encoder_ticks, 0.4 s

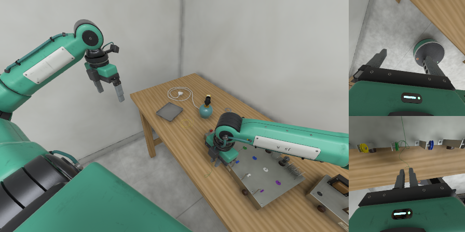R joints 88 12 -101 106 -95 80 -59, 459 54 75, -1 0 -100, -45 -89 0, 13. L joints 0 85 25 119 97 -114 29, 396 506 283, 0 0 -100, 0 -100 0, 110. Torso joints 609. Base. Camera 125 46 605, 62 38 -69, 52 -86 0
3050,2181,903,3249,970,2956,1376,13,2045,3012,2330,3397,3155,752,2376,110,609,0,0,2048

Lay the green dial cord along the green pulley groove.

3040,2175,888,3233,960,2943,1192,13,2045,3012,2330,3397,3155,751,2377,110,609,0,0,2048
